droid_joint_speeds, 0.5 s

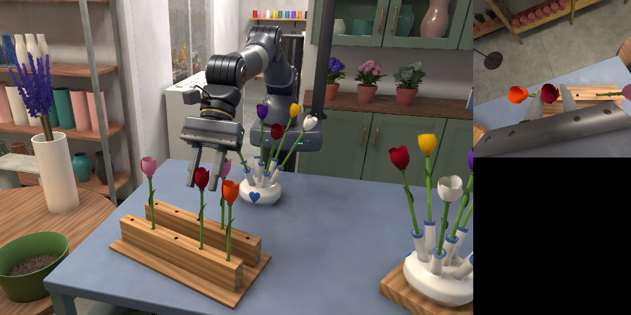R joints 6 69 21 -1 54 -1, 852 -85 220, 58 -7 -81, -9 -100 2, 33. Torso joints 594. Base. Camera 1380 83 516, -90 -18 -41, -20 98 2

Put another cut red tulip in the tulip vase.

[0.00, -0.03, -0.29, 0.00, 0.31, 0.00, 0.70, 0.000, 0.000, 0.000, 0.000]
